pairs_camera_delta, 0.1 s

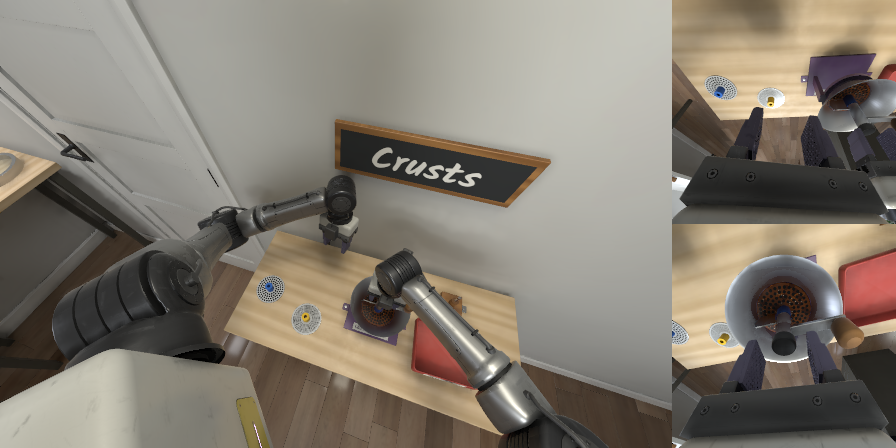R 132 199 647, 0 56 83, 93 30 -20, 53. L 3 54 697, -6 72 69, 86 39 -33, 49. Base. Camera 1689, 0 -55 -83

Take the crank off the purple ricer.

R: position x=+0 y=+11 z=+17 rotation rx=+0.1 ry=+0.0 rz=-0.1 | L: position x=+0 y=+0 z=+0 | base forward=+0 left=+0 turn_left=+0.0
